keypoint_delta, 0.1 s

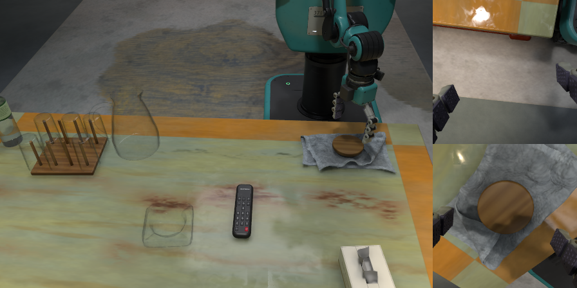R 328 759 944, -1 100 0, -42 0 91, 116. L 648 575 927, -24 97 -4, -19 -1 98, 116. Camera 845, -4 64 77, 100 7 0

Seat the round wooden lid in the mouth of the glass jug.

R500501499502500501502501501 L525498501514501506481498502
